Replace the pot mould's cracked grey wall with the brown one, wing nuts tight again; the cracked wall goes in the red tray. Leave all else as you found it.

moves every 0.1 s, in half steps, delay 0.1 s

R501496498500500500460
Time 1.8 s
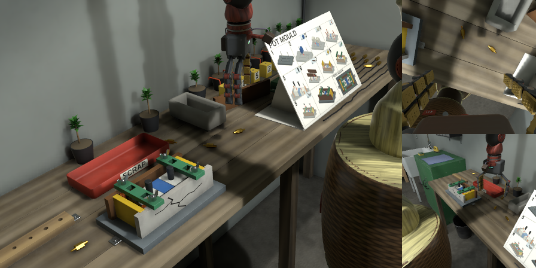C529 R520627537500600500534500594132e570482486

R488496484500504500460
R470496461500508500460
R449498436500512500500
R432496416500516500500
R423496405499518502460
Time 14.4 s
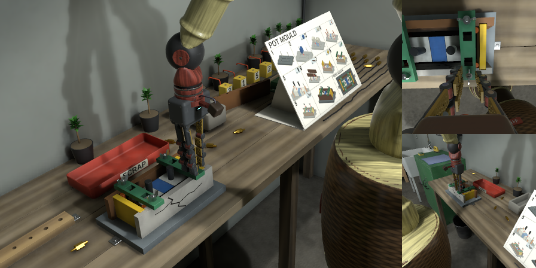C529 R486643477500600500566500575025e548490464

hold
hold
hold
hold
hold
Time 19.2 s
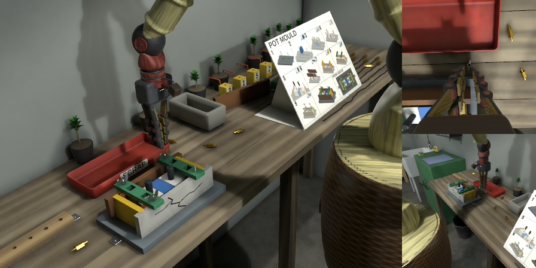C529 R462642515499600500566501575008e534502483

R498446432
R498476426
R500490441
R502498467
hold
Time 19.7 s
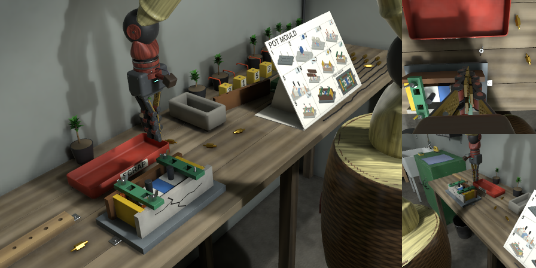C529 R461635501500600501566500575000e537497475

hold
hold
R502512501
R504528501
R504536501
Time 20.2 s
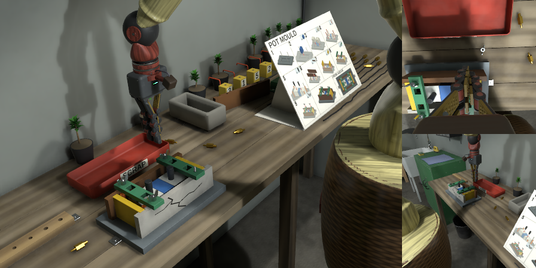C529 R462638501500600500566500575000e535498476

R500530500
R496516480
R494504458
R502496448
R520496450
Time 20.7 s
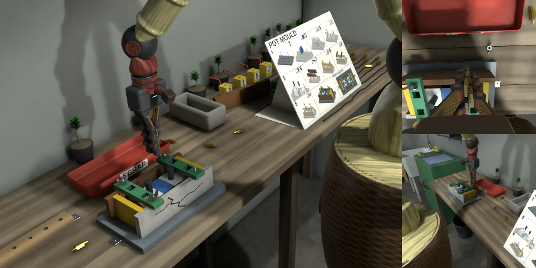C529 R460642495499600501566500575000e533500473

R541498456
R548494473
R557498491
R555498511
R545498531
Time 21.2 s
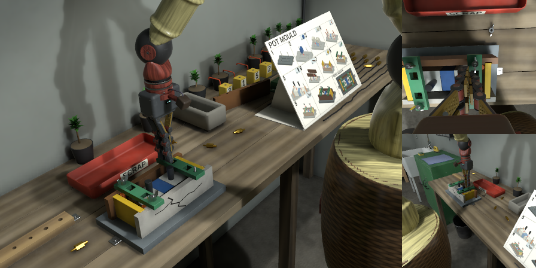C529 R473643489499600500566500575000e540495470

R526496544
R500498548
R473498546
R457496543
R453496538
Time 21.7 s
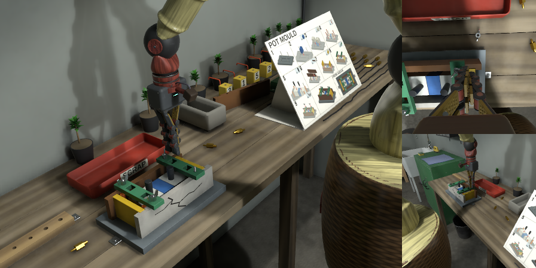C529 R470643500500600500566500575000e538497476

R455496517
R458496493
R468494469
R481496452
R495498444
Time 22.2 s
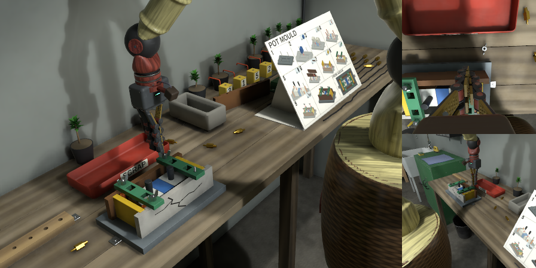C529 R461642497500600500566500575000e533500474

R517500447
R538498458
R550494474
R559496493
R557496514
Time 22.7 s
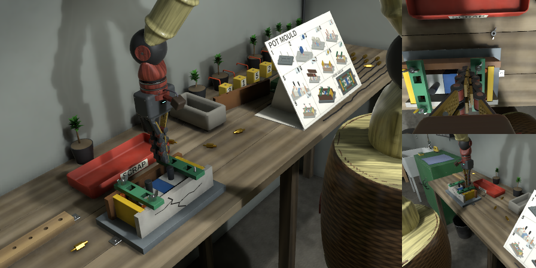C529 R469643488499600501566500575000e539496470

R542498532
R524498543
R498498547
R471498545
R457496543
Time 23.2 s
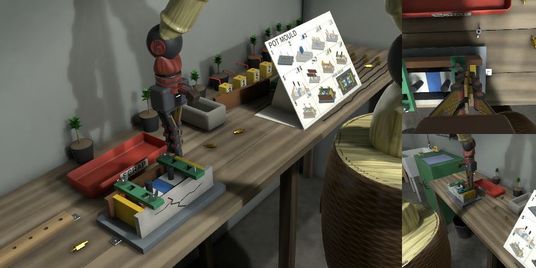C529 R471643499500600500566500575000e540496475

R453496538
R455496515
R459496491
R468496467
R482498450
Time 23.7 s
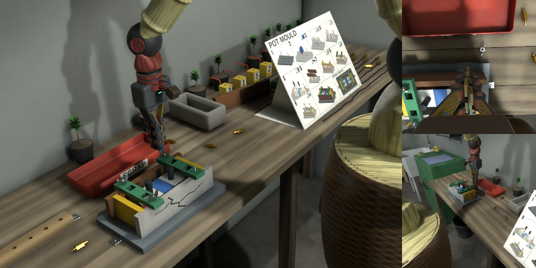C529 R461643499500600500566500575000e533501476

R501498444
R520496450
R520494469
hold
hold
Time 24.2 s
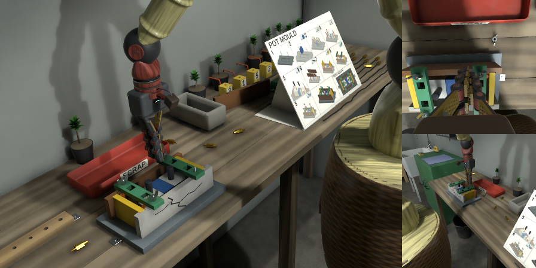C529 R463642490500600501566500575000e535499471

hold
R523498493
R544496487
R559496493
R557496512
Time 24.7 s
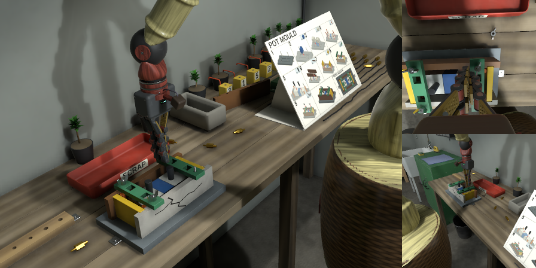C529 R471642488499600501566500575000e539496470

R542498532
R522498545
R495500549
R471498545
R456496541
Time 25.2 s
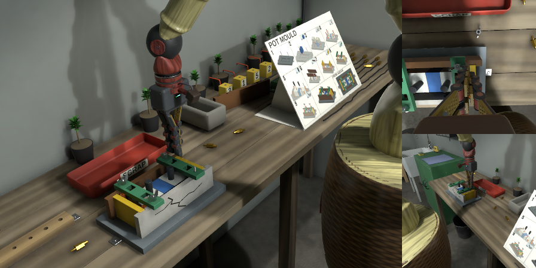C529 R472643498500600500566500575000e540496475

R453496536
R455496515
R459496489
R469496465
R484496451
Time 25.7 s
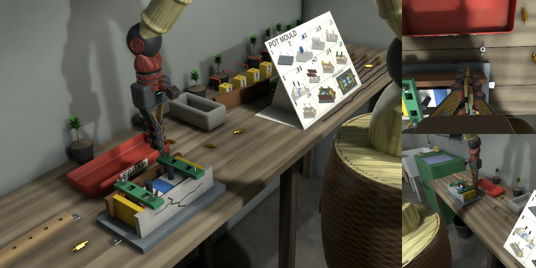C529 R461643500500600500566500575000e533501475

R503496442
R525496447
R542496461
R551496478
R558498497
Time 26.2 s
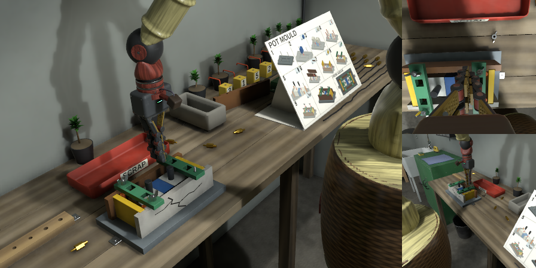C529 R468642488500600501566500575000e537497470

R554498515
R540498533
R519498546
R493498548
R469498545
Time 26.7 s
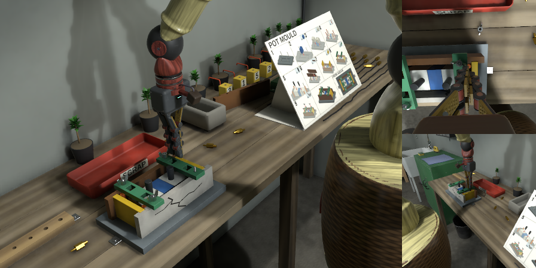C529 R473643497500600500566500575000e541496474

R456496541
R454498534
R454496513
R458496487
R470494463
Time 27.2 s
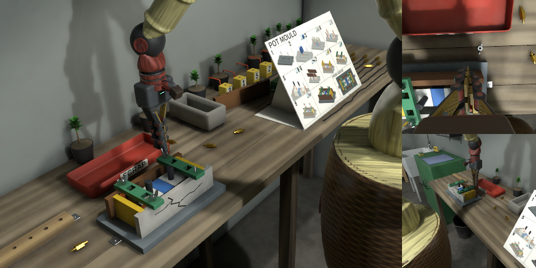C529 R463643501500600500566500575000e534501476

R485496449
R507496444
R526496450
R542494465
R548494481497502501526
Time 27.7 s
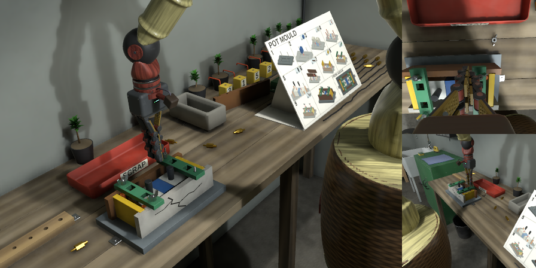C529 R464642489500600501566500575000e536498470

R532480498
R510466514500500500500
R493470529
R490486539
R493496529
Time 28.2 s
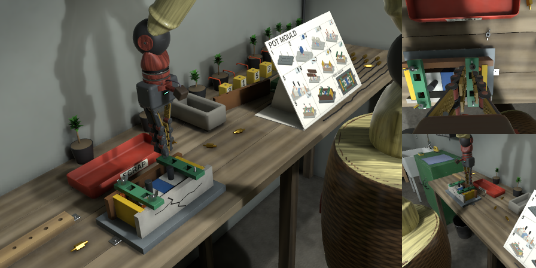C529 R467638494499600500566500575024e540495471

hold
R504496501500500500500
hold
R504498501
R502508501
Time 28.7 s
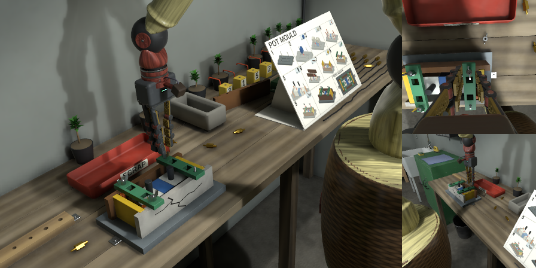C529 R467638494500600500566500575026e539496472

R504516501
R504520501
R504518501
R504510501
R502502501
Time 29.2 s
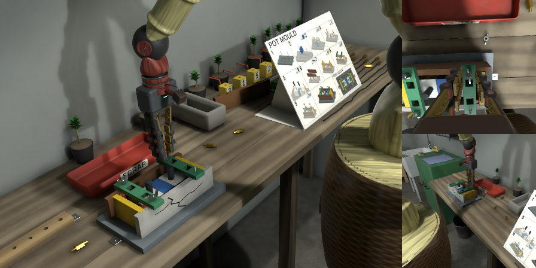C529 R467643494500600500566500575026e537498473

hold
R502496501500500500474
hold
hold
hold
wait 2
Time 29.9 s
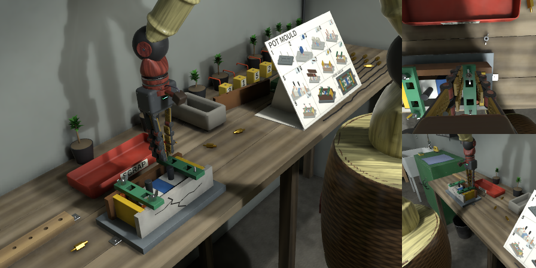C529 R467643494500600500566500575019e537498473

hold
hold
hold
hold
hold
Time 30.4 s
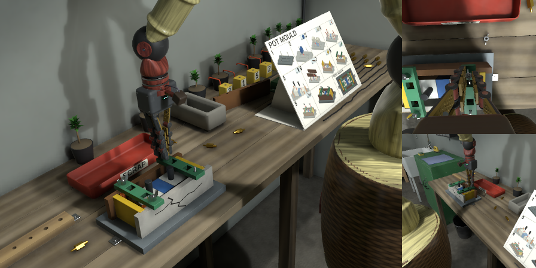C529 R467643494500600500566500575011e537498473

R504490501
R504484501
hold
hold
hold
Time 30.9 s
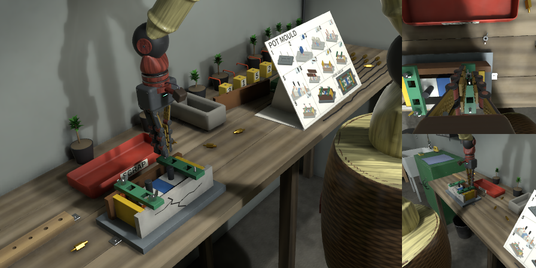C529 R467641494500600500566500575011e538497473

R499478504
R492460512
R471458533
R452482554
R442518559
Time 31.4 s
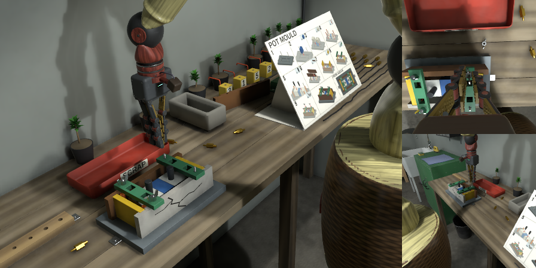C529 R461635500500600500566500575011e537497475

R450550551
R471576531
R493588510
R504592499
R505580497
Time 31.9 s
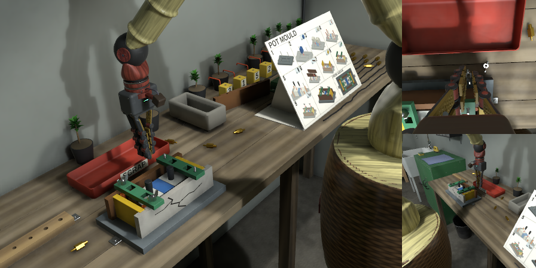C529 R454656507500600500566500575011e525512481

R504562499
R502540501
R502526501
R504520499499500502514
R504510499
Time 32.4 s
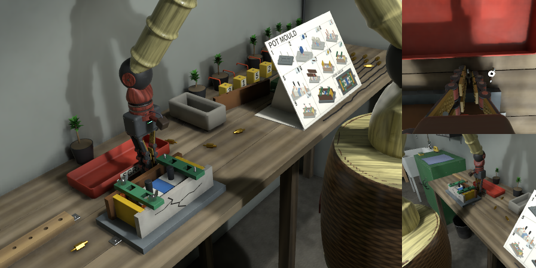C529 R454666507500600500566500575011e520518483

R502502501
hold
hold
hold
hold
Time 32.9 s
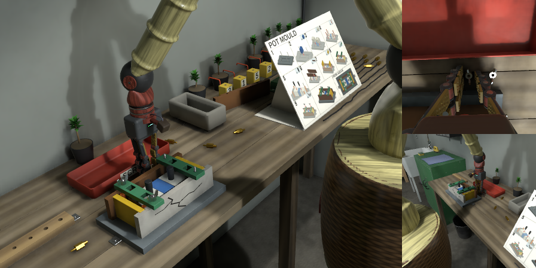C529 R454667507500600500566500575025e520519483

hold
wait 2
R504474501
R504448501500500500474
R502416501
R502402501
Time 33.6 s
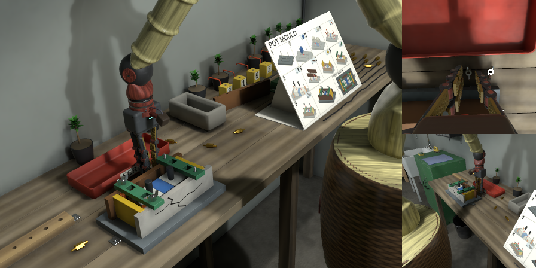C529 R454655507499600500566500575024e524513482

R501392498
R503396490
R506418460
R508444429
R508470406
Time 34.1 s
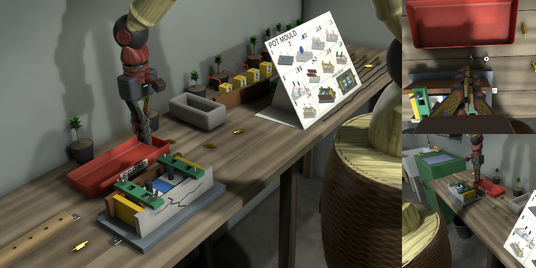C529 R455636500499600500566500575000e533500475

R511488397
R512498395
R512498395
R514496395
R513496399
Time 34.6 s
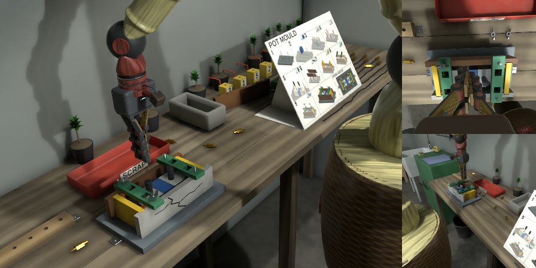C529 R457635472500600501566500575000e536496462

R511496411
R509498432
R504496461
hold
hold
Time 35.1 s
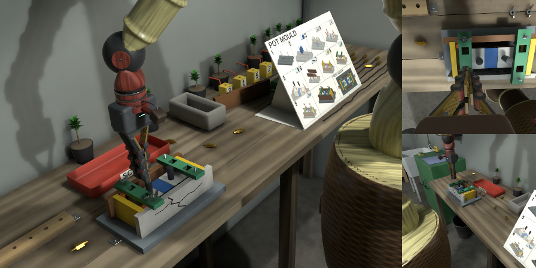C529 R458635457500600501566500575000e537495455

R503496503
R504498501
R502512501
R501528503
R501536503
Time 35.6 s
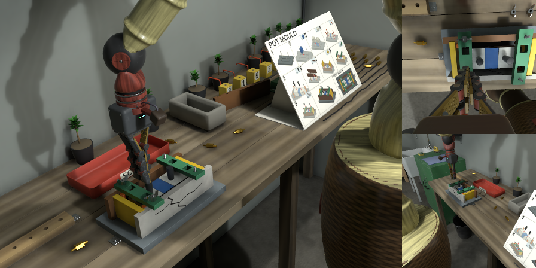C529 R458638457500600500566500575000e535497455

R501534498
R496520480
R494504460
R504494449
R520496450
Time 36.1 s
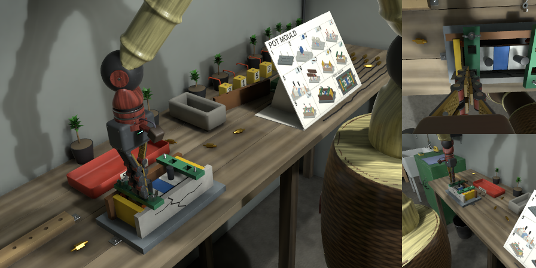C529 R457643450500600500566500575000e532499452

R540498458
R548494473
R557496493
R555496511
R545498531
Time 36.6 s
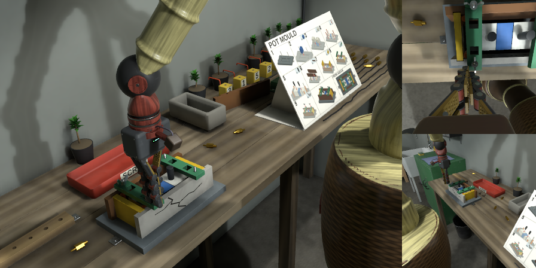C529 R468643445499600500566500575000e539495449

R526496544
R500498548
R471496545
R455498543
R453496538
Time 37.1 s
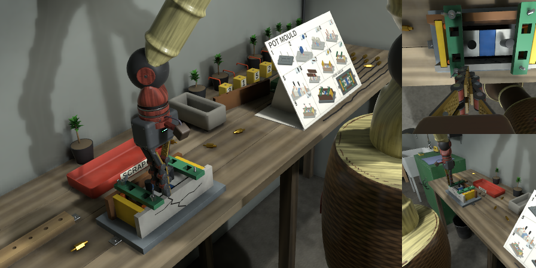C529 R466643456500600500566500575000e537496455

R457496518
R458494493
R468496467
R481496452
R498498447
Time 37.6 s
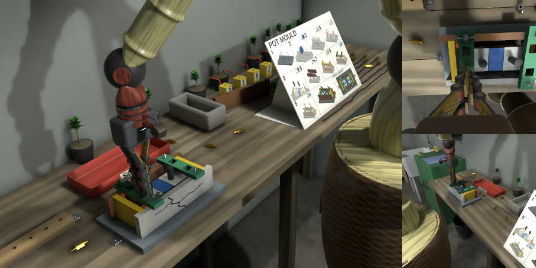C529 R456643452500600500566500575000e532500453

R522498450
R541496463
R550494476
R556496495
R555496511
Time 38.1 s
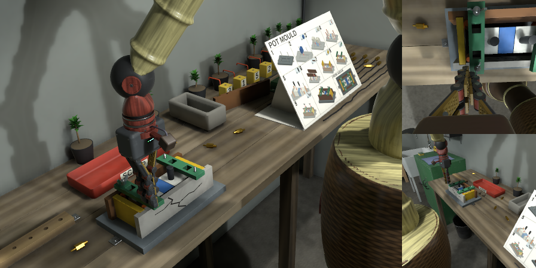C529 R465643445499600500566500575000e537496449

R545498531
R524496543
R497498549
R471496545
R455498543
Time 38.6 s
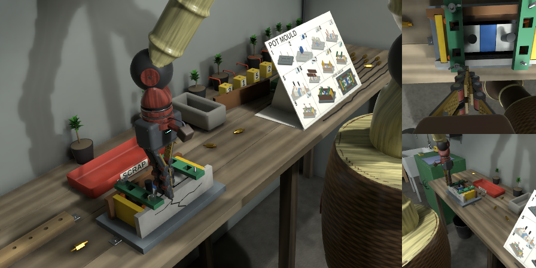C529 R469643454500600500566501575000e539495454

R453498536
R455496515
R459494491
R468494467
R484498451
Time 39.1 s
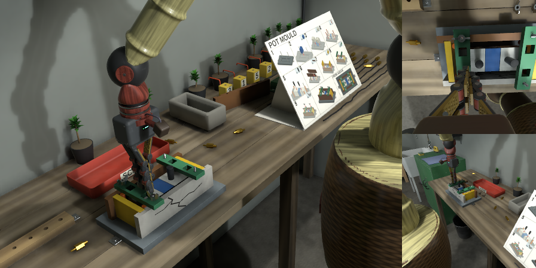C529 R458643456500600500566500575000e532499454

R503498444
R520498450
R522494471
R511494493
hold
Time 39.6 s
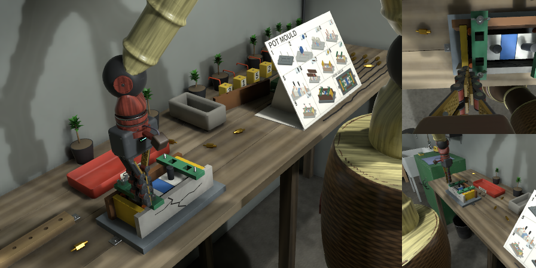C529 R459643446499600501566500575000e534499450

hold
R521496492
R542496486
R559496493
R557496512
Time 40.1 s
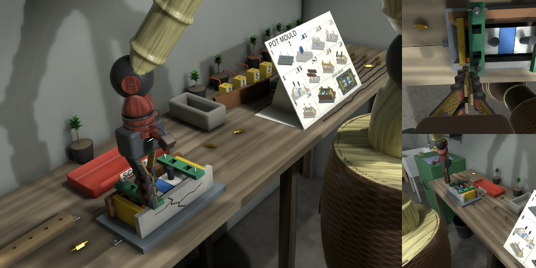C529 R467643445499600500566500575000e538496449

R542496532
R522498545
R495500549
R471498545
R456496541
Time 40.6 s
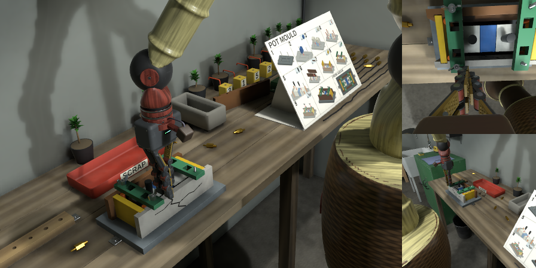C529 R467643455500600500566501575000e539495454

R455496536
R456496513
R459496489
R469496465
R484496451
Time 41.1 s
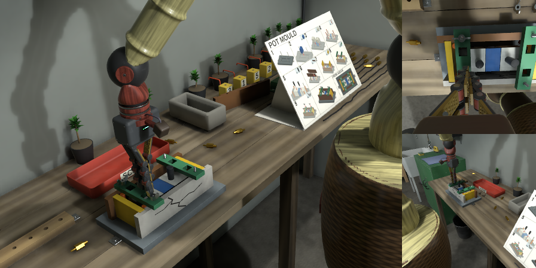C529 R457643455500600500566500575000e532500454

R505496445
R526496450
R543496463
R551494478
R556496496
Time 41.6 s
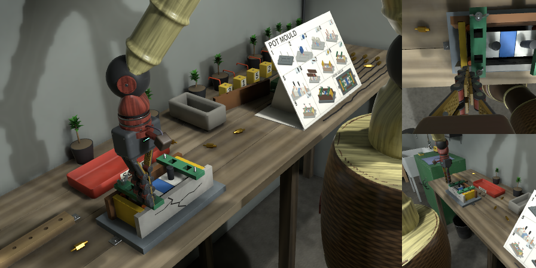C529 R465642445499600500566500575000e536497449

R552498514
R540498533
R519498546
R493498548
R469496545
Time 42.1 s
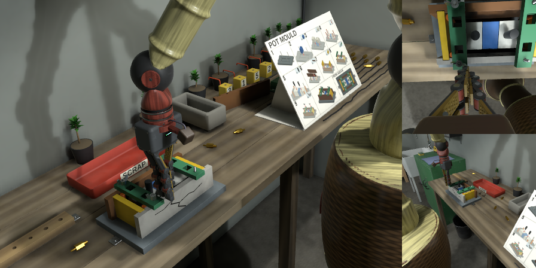C529 R470643453500600500566501575000e540495453

R456496541
R454496534
R456498513
R460496487
R470496463
